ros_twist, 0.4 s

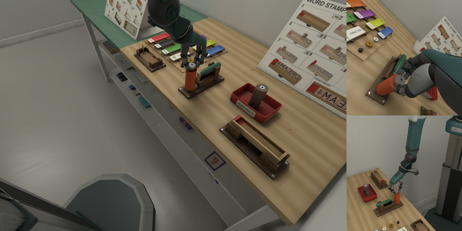R 539 -233 131, 0 1 -100, 88 -47 0, 23, tips 15 27 124, 24 66 125, 6 65 126. Base. Camera 44 -433 502, 55 31 -78, 48 -88 -1

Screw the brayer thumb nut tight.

twist: {linear: {x: 0.000, y: 0.000, z: 0.000}, angular: {x: 0.00, y: 0.00, z: 0.00}}
gripper: {position: 0.005}
thumb: {thumb_x: 0.001, thumb_y: 0.014, thumb_z: -0.005}
index: {index_x: -0.001, index_y: -0.009, index_z: -0.003}
middle: {middle_x: -0.001, middle_y: 0.004, middle_z: -0.004}
cmd_vel: {linear: {x: 0.000, y: 0.000}, angular: {z: 0.000}}
